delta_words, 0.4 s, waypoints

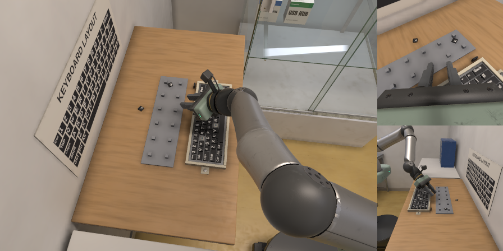R -8 743 510, -63 63 45, 58 0 81, 27. Base. Camera 1652, -1 87 49, 100 1 0

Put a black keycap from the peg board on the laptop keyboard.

R left 50 down 11 away 84 tipaway 3 cw 27 tipleft 2 B500500500
